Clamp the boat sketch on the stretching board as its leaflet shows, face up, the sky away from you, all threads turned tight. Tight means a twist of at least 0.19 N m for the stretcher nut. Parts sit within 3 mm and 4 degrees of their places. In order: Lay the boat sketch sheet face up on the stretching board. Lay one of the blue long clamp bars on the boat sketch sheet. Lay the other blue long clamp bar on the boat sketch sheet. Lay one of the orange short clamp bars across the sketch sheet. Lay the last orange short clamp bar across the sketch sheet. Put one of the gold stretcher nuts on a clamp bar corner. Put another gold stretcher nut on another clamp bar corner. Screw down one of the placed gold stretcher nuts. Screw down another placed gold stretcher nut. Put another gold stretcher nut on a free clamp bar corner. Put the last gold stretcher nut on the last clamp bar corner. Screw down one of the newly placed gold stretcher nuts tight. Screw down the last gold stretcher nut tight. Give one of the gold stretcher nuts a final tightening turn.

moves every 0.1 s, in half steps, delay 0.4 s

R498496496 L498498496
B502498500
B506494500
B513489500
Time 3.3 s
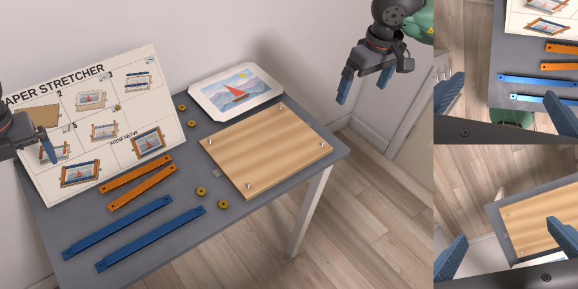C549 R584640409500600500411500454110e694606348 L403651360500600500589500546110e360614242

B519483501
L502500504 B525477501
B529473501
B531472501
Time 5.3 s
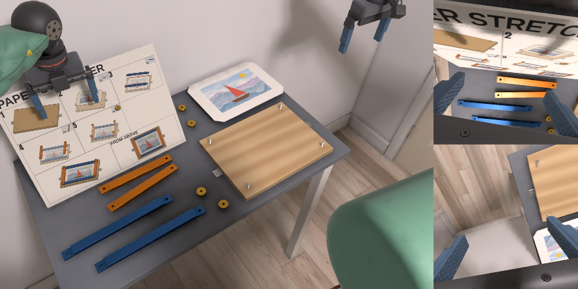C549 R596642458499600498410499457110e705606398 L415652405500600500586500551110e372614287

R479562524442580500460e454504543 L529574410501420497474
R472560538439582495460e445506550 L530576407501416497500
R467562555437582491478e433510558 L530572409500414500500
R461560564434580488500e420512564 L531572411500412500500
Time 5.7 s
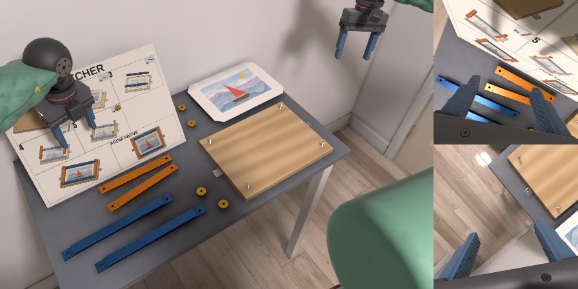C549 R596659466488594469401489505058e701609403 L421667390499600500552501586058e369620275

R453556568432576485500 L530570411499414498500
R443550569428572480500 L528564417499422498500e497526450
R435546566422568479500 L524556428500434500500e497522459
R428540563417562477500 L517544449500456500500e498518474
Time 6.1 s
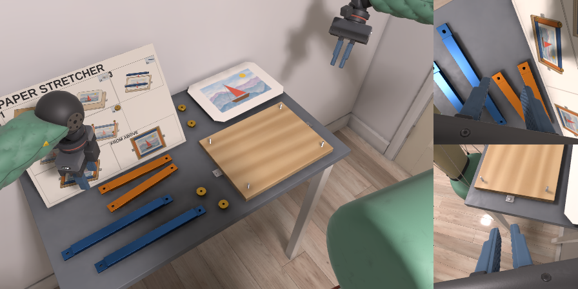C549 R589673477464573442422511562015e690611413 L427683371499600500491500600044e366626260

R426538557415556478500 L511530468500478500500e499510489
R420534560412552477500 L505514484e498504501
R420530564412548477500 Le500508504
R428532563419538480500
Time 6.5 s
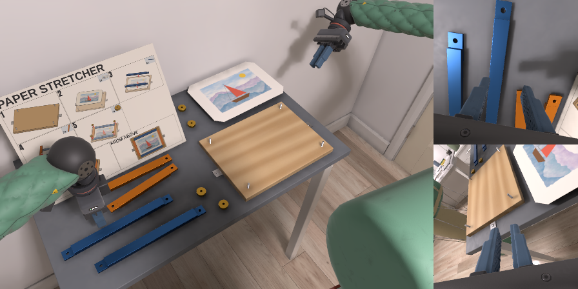C549 R576684492441543432464562570015e670618426 L432696356500600500446500584044e366631249

R441532556428528487500
R461534538451516491500
R483526515476508496500e453570510
R495512503491504500500e473552504
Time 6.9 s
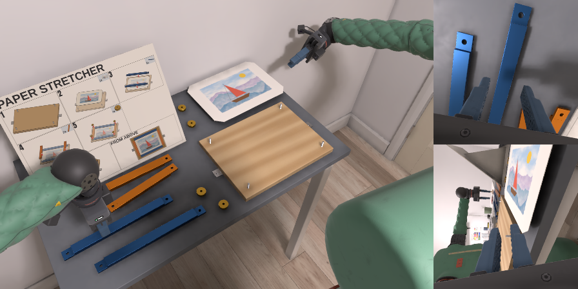C549 R560692507423512438495597525015e651631435 L433698354499600500443500582044e366631248

L501498497
hold
R499496498500500500500
hold
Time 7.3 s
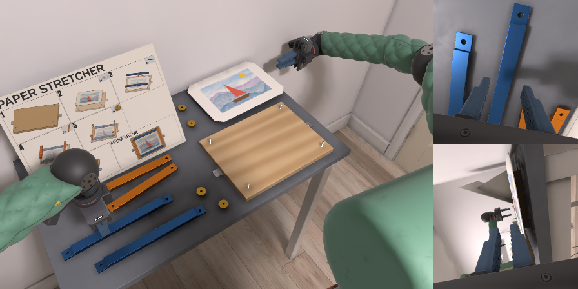C549 R555698512418501443501600500015e643641437 L433698354500600500443500582044e366632248

hold
hold
hold
R502494495 L501496497
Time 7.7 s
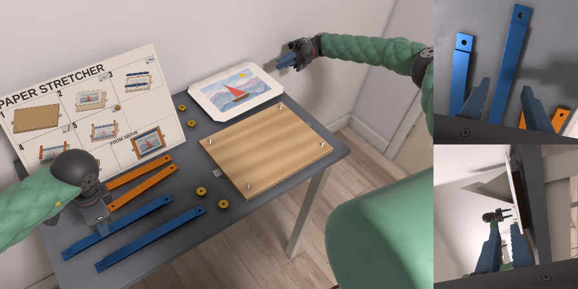C549 R555698512418500443500600500015e642643437 L433698354500600500443500582044e366632248

R502492495 L501494497
hold
L501498497
hold
hold
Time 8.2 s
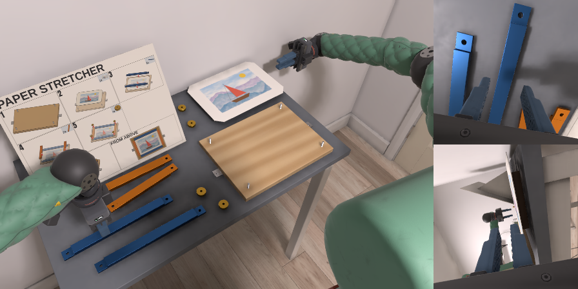C549 R555698512418500443500600500015e643643436 L433698354500600500443500582044e366632248

R486508489 L517512512501500497500
R472522480 L534526523e499506556
R466526477e470524504 L537532524e500510563
R470518477e470518508 L530528521
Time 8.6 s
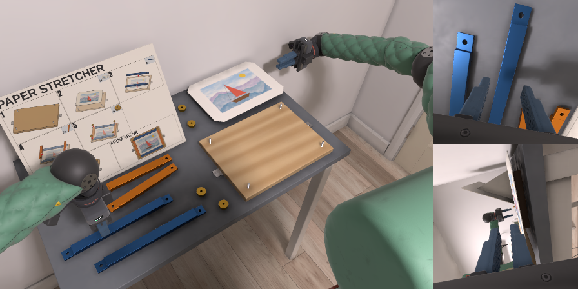C549 R555698512418500443500600500015e643643436 L433698354500600500443500582044e366632248

R473504478 L521526510
R478504478 L510528502500498500460
R479498481 L502514499500498500460
R480498483 L499504498502500499460
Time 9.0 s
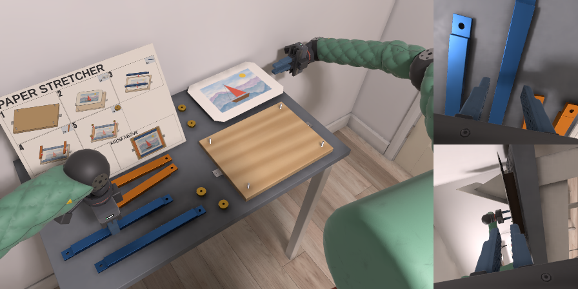C549 R549702509418500443500600500015e642644437 L439703359501600500443501582044e366633258

L499498498503500501462
hold
R501496497 L501498497500500500500
R500496496500500500485
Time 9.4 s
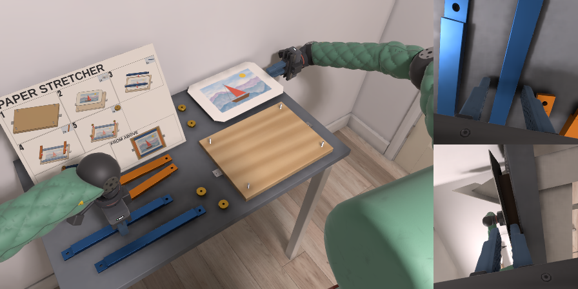C549 R544704505418500443500600500015e642644437 L441708360501600500443501582027e366635259

hold
L499498498
hold
hold
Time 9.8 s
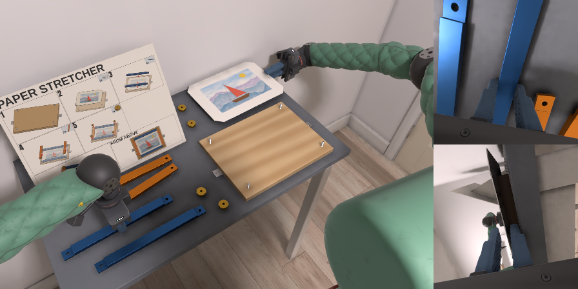C549 R543704504418500443500600500015e642644437 L441708360501600501443500582023e366635259

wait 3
R503474492
R506450481
R517436453e548458489
R523440421e576456478
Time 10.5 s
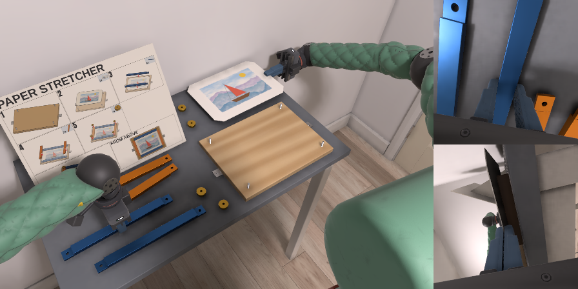C549 R543704504418500443500600500000e642644437 L441708360501600500443500582023e366635259

R530454398e591462468 Le501502511
R533472387502500499500e591472463
R542482383502502499500e594480455 Le501504511
R550486386e593488449
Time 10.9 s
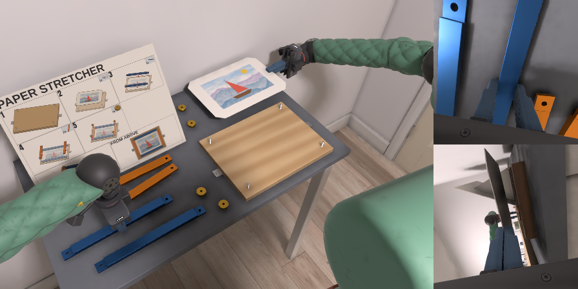C549 R546694497418500443500600500000e657634433 L441708360501600500443500582023e366635259

R556496385501502497500e598510442
R553506386e587522441
R544518395
R533524405
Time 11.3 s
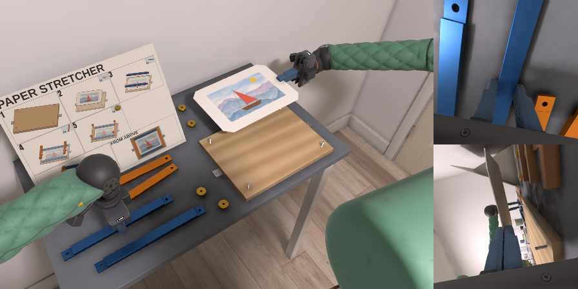C549 R553689474417501444501600501000e679628421 L441708360501600500443500582023e366636259

R521522431
R513520453
R506510477
hold
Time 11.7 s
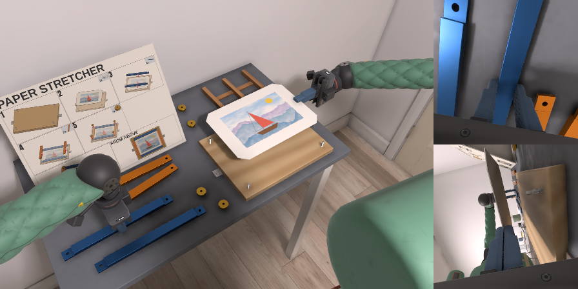C549 R562691454417502445502600502000e694631411 L441708360501600501443500582023e366636259

hold
R498496496
hold
hold
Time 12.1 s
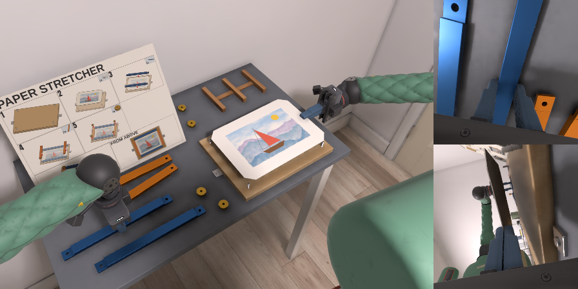C549 R565695443417502445502600501000e700633406 L441708360501600500443500582023e366636259

R499498498
R497498499
hold
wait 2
R499502498503500496500
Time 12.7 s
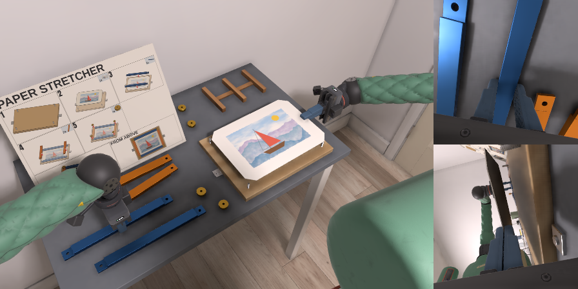C549 R565695443417502444502600501000e700633406 L441708360501600500443500582023e366636259

R500508500504500494500
R500508500505500493500
R499506498505502493500
R495504494
R490502489
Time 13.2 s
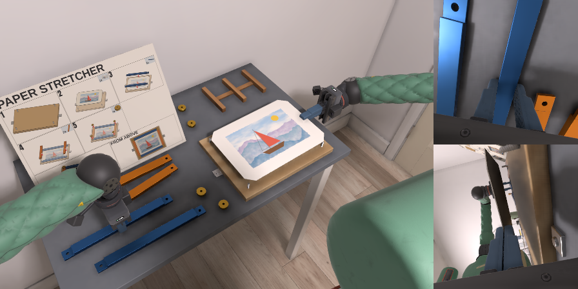C549 R565696443417505444504600503000e700633406 L441708360501600500443500582023e366636259

hold
R496498496
hold
R498498496
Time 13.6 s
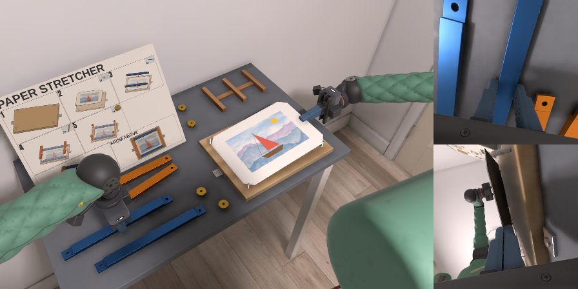C549 R564698443417509445508600505000e700633406 L441708360501600500443500582023e366636259

Re485494514
hold
hold
R498496496500500500519 L504480498
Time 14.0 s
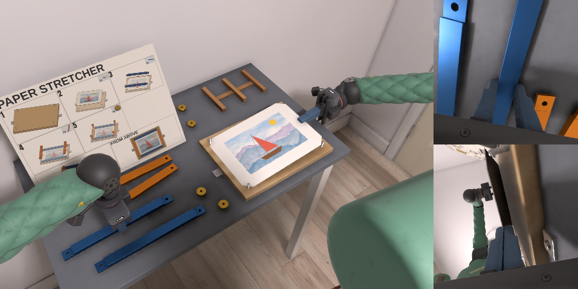C549 R564698443417509445508600505000e700633406 L441708360501600500443500582023e366636259

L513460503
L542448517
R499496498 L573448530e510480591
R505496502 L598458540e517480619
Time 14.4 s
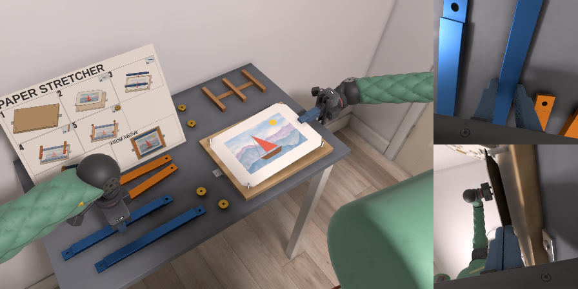C549 R564698443417510445508600505001e699632407 L441707360501600500443500582023e366635259

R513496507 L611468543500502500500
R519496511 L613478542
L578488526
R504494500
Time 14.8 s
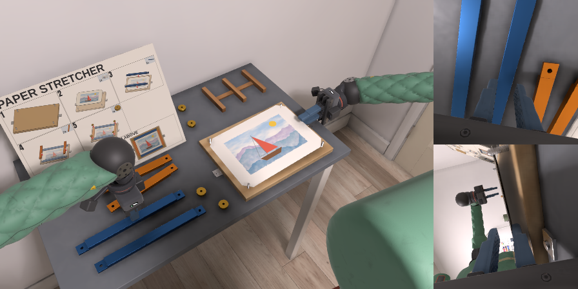C549 R564698443417509445508600505019e699632407 L455697366500600501443500582008e368631275

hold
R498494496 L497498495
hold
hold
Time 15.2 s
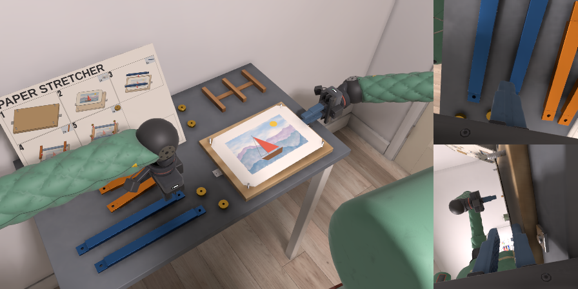C549 R567699445417509445508600505019e700632406 L472694372500600500443500582000e373631293

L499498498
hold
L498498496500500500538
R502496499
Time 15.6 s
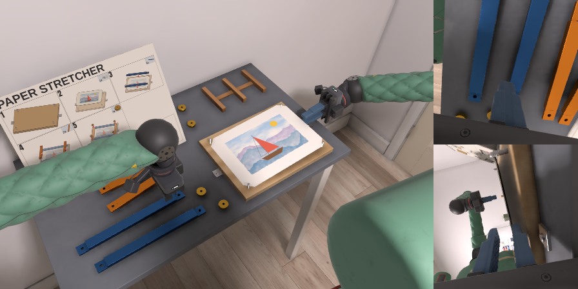C549 R567698445417509445508600505019e700632406 L471694372500600501443500582000e373631293

R505496502
R517490507
R530480512 L501498497500500500510
R551456513 L494498483
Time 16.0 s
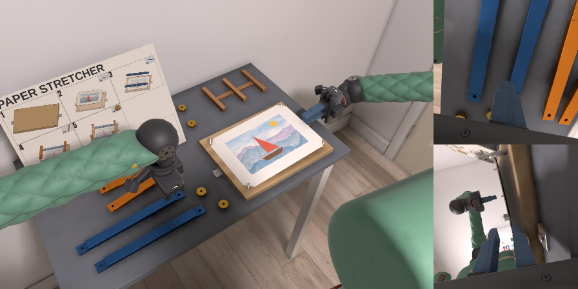C549 R567698445417509445508600505019e700632406 L471694372500600500443500582002e373631293

R570428510500498500531 L481498462
R582414504 L466498436
R588418496 L454500418500502500500
R584432494 L447506412
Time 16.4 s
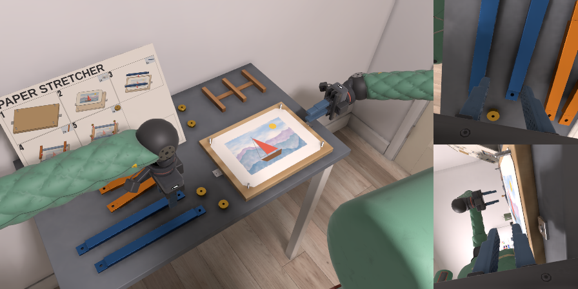C549 R574694448417509445508600505019e704631402 L471695371500600500443500582044e373631292

R564452490e515504481 L448510423500502500500e484502401
R537472493 L457514445
R515488495 L466514463
L480510479
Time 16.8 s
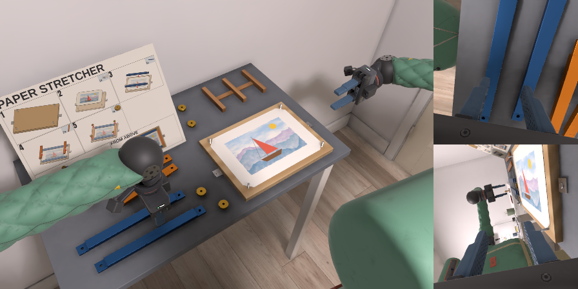C549 R592678448417510445508600505050e717631388 L462695355500600500444500583044e368632272

R497496499
hold
hold
R500496496
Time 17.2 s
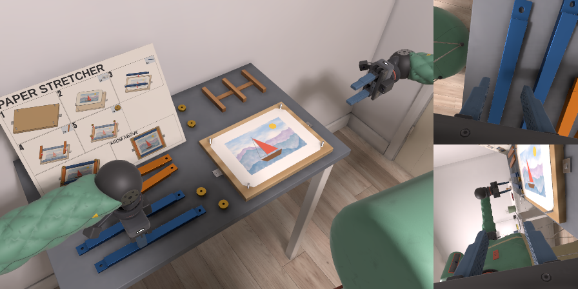C549 R597675447417509445508600505050e720631384 L455698347500600500445500583044e366633258

hold
hold
R500496496 L498500496
hold
hold
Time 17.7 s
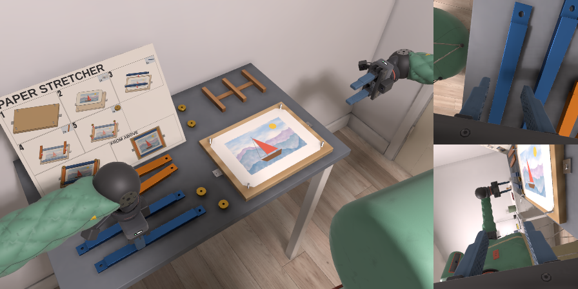C549 R597675447417509444508600505050e719631384 L455698347500600500445500583044e366633258

L502500499
L516510510
L531522522
L537528524
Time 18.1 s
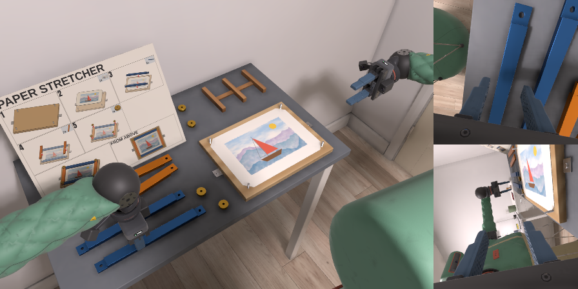C549 R597675447417509444508600505050e720631384 L455698347500600500445500583044e366633257

L530526519
L518526509
L509526500e504508522
L503516496e502502513
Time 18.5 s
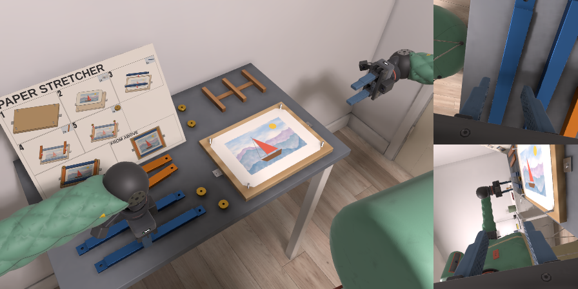C549 R597675447417509444508600505050e720631384 L460703351500600500445500583044e367635267

L499504498e502502508
L499498498500500500500e501502506
L499498498500500500460e501502506
L499498498500500500460
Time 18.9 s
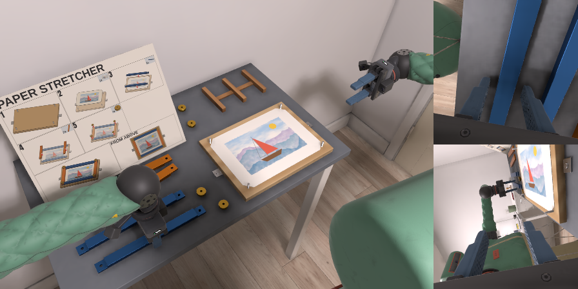C549 R597674447417509444508600505050e720632383 L463708352500600500445500583044e367637271

L499498498500500500460
L499498498500500500475
hold
hold
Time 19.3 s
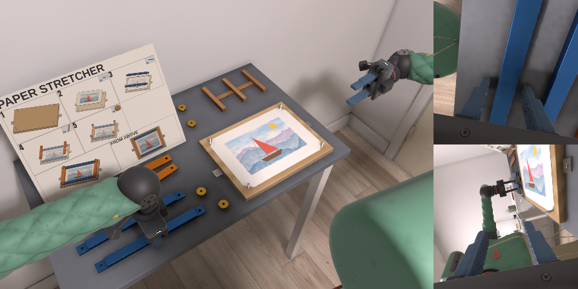C549 R597675447417509444508600505050e720632383 L463708352500600500445500583036e368637271

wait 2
L503480501
L510460506
L531444527
L556438546
L582440557e530472628
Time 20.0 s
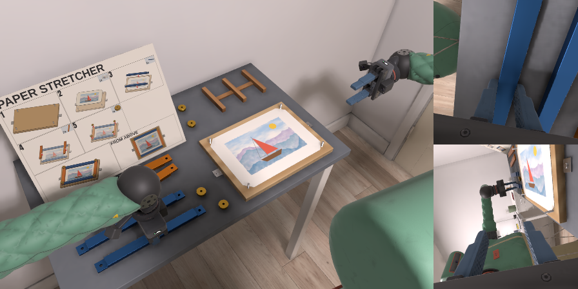C549 R597675447417509444508600505050e720632384 L463708352500600500445500583023e368637271

L597452556e541476640
L607470549e553490641
L614484541e564496640
L617494538
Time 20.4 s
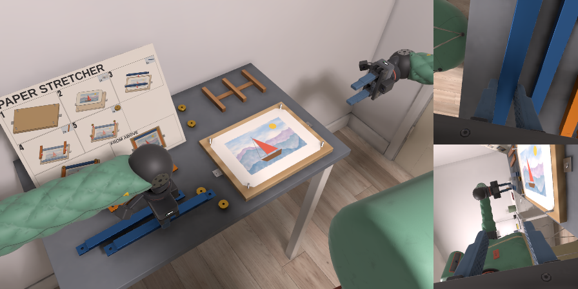C549 R597675447417509444508600505050e720632383 L474695361500600500445500583023e372632289

L620498543
L614496550
L609492557e589504616
L601486568e589498603
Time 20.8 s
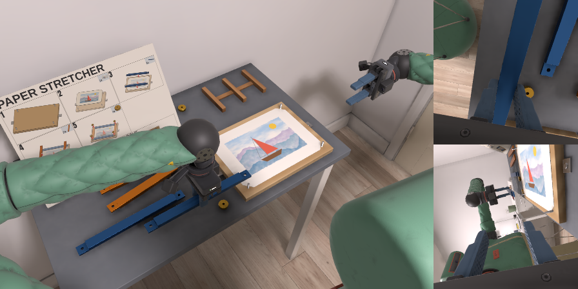C549 R597675447417509444508600505050e720631384 L495691370500600500445500583023e381629311

L596482575e589494594
Re493498513 L594490580
L593502579
L584518565
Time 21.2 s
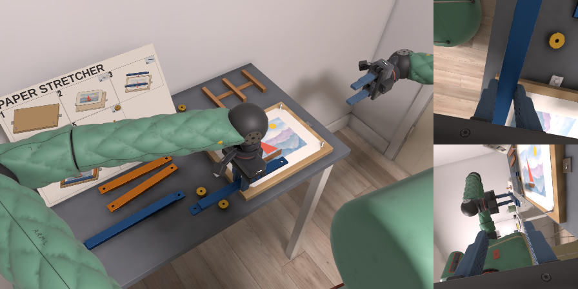C549 R597675447417509444508600505050e720631383 L520691382500600499445500583023e399630338

L574532550
L555534535
L534528519
L512514505
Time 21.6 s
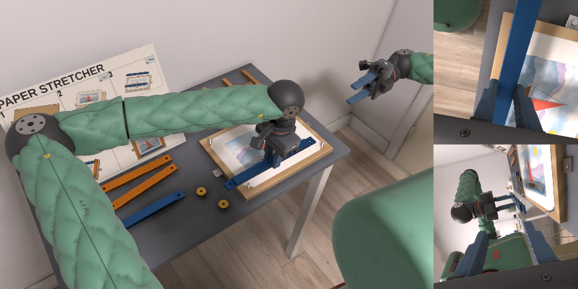C549 R597675447417509444508600505050e720631383 L542691400500600499445501583023e423630360

L502502499
hold
hold
L500504500
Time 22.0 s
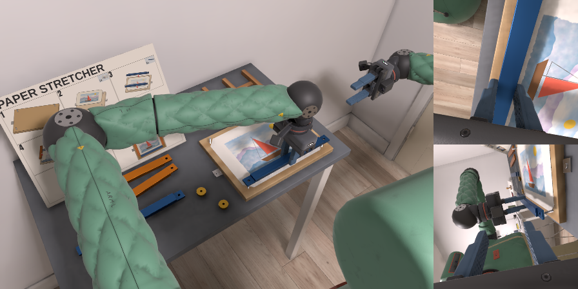C549 R597675447417509444508600505050e720631383 L551697406500600500445500583023e432634366

L500508500
L498506496500498500500
L496502496
L493504495
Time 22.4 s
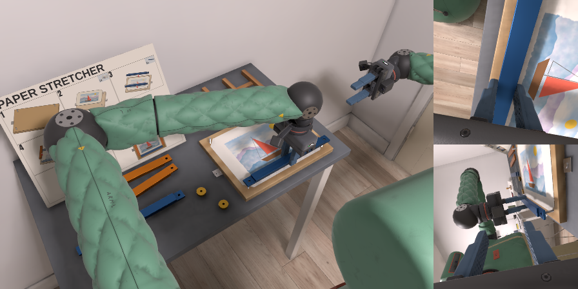C549 R597674447417509444508600505050e720631383 L551698406500600500445500583023e432634366

L493504495
L496500496
hold
hold
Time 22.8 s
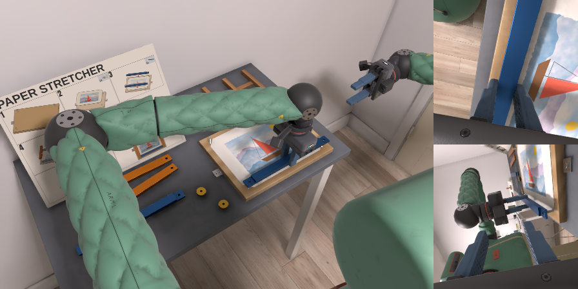C549 R597675447417509444508600505050e720631383 L551699406500600500444500583023e431635366

L498504496
L499512498
L500514500
L500510500
L499506498
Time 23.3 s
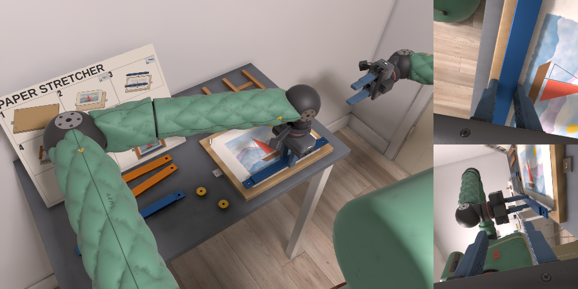C549 R597675447417509444508600505050e720631383 L551700405500600500444500583023e431635365

L499504498
hold
hold
L499498498500500500515
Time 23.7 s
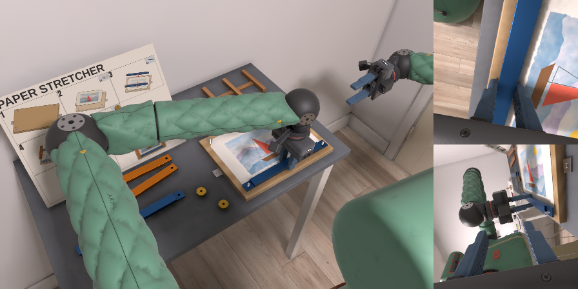C549 R597675447417509444508600505050e720631383 L551703406500600500444500583023e431637366

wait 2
L499498498
L499494498
L496478496
L484460490
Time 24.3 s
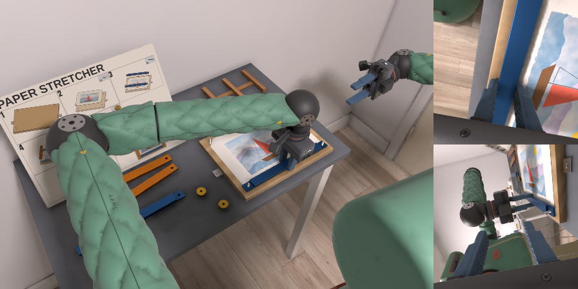C549 R597675447417509444508600505050e720631383 L551703406500600500444500583038e432637366

L456450479
L428450467500500500506
L402460460
L388472455500498500500
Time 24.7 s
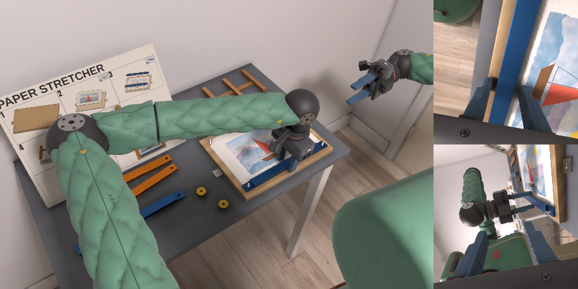C549 R597675447417509444508600505050e720631383 L550701405500600500444500583038e430635365

L386488454
L383500453
L383506453500498500500e416502408
L382506452e419500400
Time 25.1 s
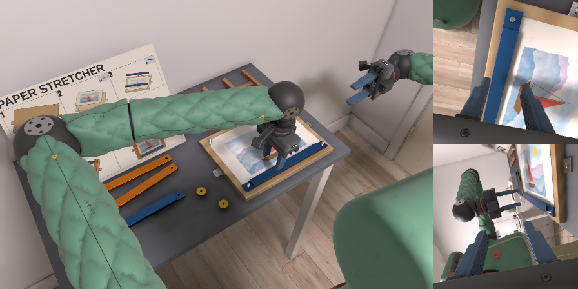C549 R597674447417509444508600505050e720631383 L533692399500600500444500583044e413631352

L386500452e427502398
L384498451e430502392
L383498449498498501500e437500388
L386498447e443502386
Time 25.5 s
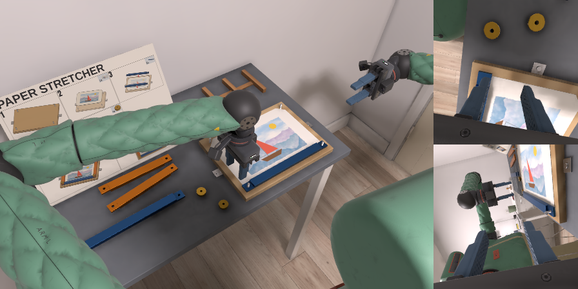C549 R597675447417509444508600505050e720632383 L508692390500600501443500582044e393630331

L386502443e446506379
L386506443e453506374
L390512441e462506376
L393514442e469508375
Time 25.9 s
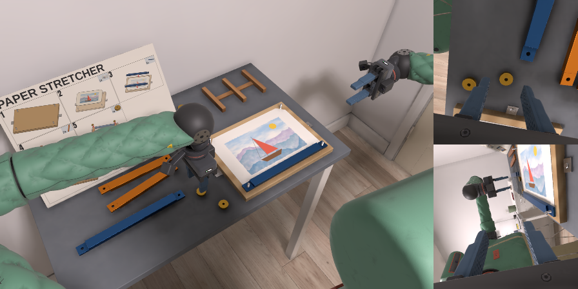C549 R597674447417509444508600505050e720631383 L483693379500600500442500582044e378630305

L401514445e476506385
L413512452
L435512463
L456510475
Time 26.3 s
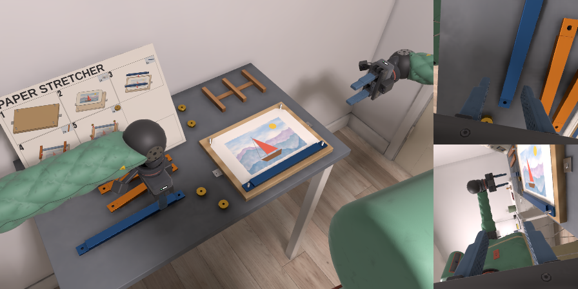C549 R597674447417509444508600505050e720632383 L462694369500600500442500582044e370631283

L477506485
hold
hold
hold
